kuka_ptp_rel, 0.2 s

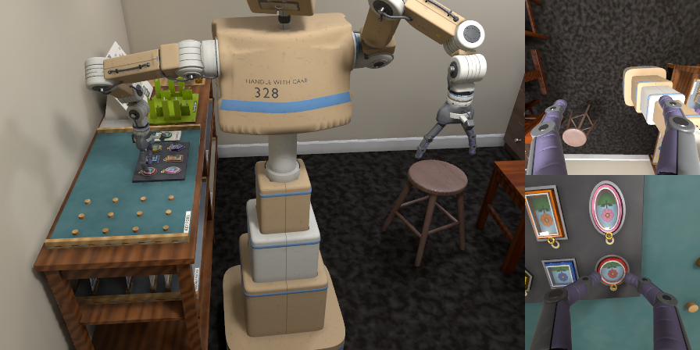R joints -47 79 -91 101 50 -15 83, -180 -496 57, 0 0 -100, 99 -16 0, 32, tips 0 -24 146, 0 25 147. L joints 141 -13 131 110 49 38 -92, 358 387 385, 0 0 -100, 0 -100 0, 126, tips 0 75 146, 0 -74 147. Torso joints 635. Base. Camera 1364 -205 1070, -81 8 -58, 11 99 -1

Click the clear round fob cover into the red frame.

R: PTP_REL {A1 0.16, A2 -0.14, A3 -0.04, A4 -0.24, A5 -0.21, A6 0.06, A7 -1.80}
R: GRIP(14.4)
R: SET_thumb({thumb_x 0.0, thumb_y 2.5, thumb_z 0.0})
R: SET_index({index_x 0.0, index_y -2.6, index_z 0.0})
